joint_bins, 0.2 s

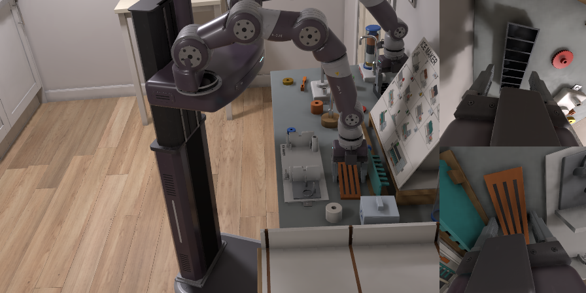R joints -16 66 21 76 1 16 89, 464 -75 13, 0 0 -100, -96 -27 0, 71. L joints 28 75 6 61 0 38 -91, 509 430 62, -1 0 -100, -89 -45 1, 78. Torso joints 888. Base. Camera 694 -1330 993, -38 74 -55, 91 39 -11

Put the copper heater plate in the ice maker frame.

128 128 128 128 128 128 128 95 128 128 128 128 128 128 128 212 128 128 128 128
